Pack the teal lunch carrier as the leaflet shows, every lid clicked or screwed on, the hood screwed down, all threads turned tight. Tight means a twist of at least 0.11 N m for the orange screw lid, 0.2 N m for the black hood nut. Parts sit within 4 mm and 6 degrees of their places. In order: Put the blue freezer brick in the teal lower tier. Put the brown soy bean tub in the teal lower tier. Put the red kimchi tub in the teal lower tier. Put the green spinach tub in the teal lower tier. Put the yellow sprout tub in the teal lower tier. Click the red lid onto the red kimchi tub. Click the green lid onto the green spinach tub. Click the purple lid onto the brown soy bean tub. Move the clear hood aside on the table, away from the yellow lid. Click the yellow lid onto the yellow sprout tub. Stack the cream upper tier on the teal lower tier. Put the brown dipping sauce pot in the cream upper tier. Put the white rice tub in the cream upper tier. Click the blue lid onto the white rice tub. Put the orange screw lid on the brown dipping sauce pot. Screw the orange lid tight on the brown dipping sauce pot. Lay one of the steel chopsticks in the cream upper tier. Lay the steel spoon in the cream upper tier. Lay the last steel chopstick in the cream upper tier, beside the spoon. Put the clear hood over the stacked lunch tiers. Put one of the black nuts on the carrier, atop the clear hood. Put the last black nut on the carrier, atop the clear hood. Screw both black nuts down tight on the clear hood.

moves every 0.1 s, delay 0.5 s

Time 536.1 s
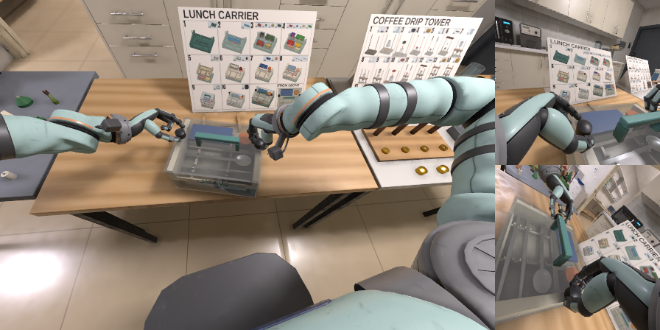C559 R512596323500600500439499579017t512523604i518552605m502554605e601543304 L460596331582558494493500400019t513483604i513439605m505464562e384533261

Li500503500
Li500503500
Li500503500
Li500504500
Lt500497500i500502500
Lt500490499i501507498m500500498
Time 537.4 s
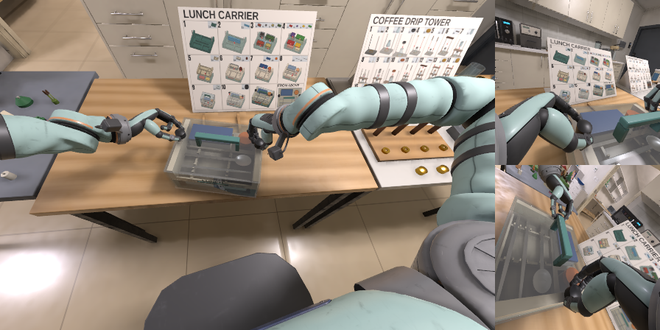C559 R512596323500600500439499579017t512523604i518552605m502554605e601543304 L460596331582558495493500400012t513480604i513447605m506463560e384533261

R502500500 Lm500500498
R502499500t499516495i499491497m501492497
R502499499t500506499i500497499m501497499
Rt500499500i500501500m500501500 Lm500499498
Ri500501500m500501500
R501499499t499498500i500501500m500502500
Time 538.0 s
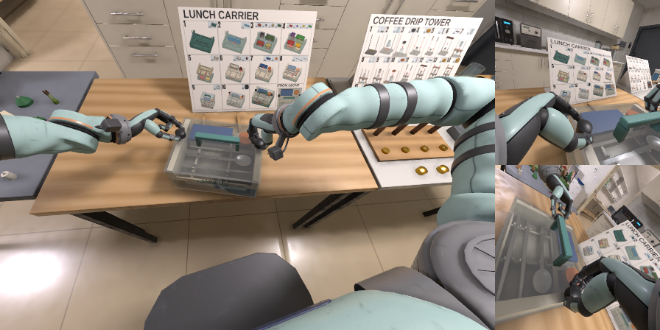C559 R512596323500600500439499579017t512523604i518552605m502554605e601543304 L460596331582558495493500400012t513480605i514447605m506463556e384533261

Rt499498500i500501500m500502500
Rt499494500i500505500m500507500
Rt500490500i499513500m500511500
Rt500493500i499511500m501509500
Ri499506500
Rm501501499
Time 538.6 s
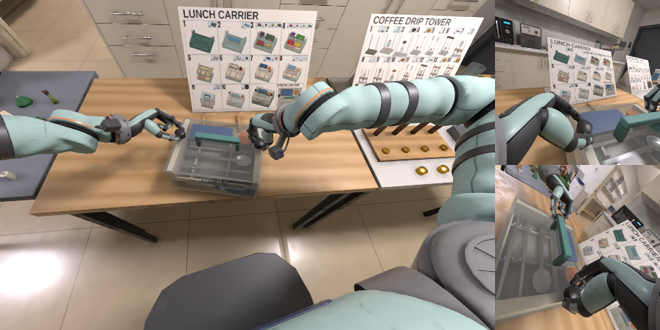C559 R512595323500600500439500579022t513521604i519555605m502556606e602543304 L460596330582558495493500400013t513480605i514448605m506462553e383533261

Lt502483495i501515494
hold
hold
R500494499
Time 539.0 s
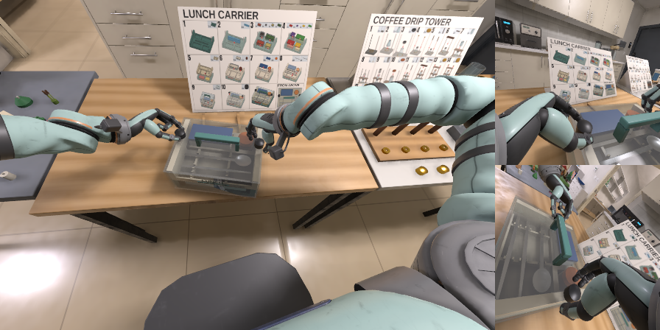C559 R512595323500600500439500579041t512513604i518566605m503566606e602543303 L460596330582558495493500400013t513480605i514448605m506462553e383533261

R500489499
R500487499
R500488499
R501493499
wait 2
